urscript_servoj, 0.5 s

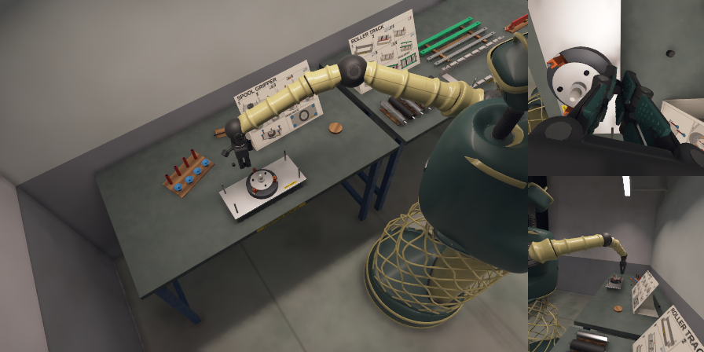R joints 109 -11 44 51 -41 -69 4, 899 208 1017, 0 -1 -100, 66 -75 1, 11. Torso joints 707. Base. Camera 266 916 2289, 34 -44 -83, -88 -47 -11
servoj([1.9068, -0.1981, 0.7693, 0.8937, -0.7234, -1.2031, 0.0620])
rq_move(230)
set_torso([0.707])
set_base([0.000, 0.000, 0.0000])

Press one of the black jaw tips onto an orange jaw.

servoj([1.9499, -0.1505, 0.7527, 1.0414, -0.7300, -1.1258, 0.1039])
rq_move(255)
set_base([0.000, 0.000, 0.0002])
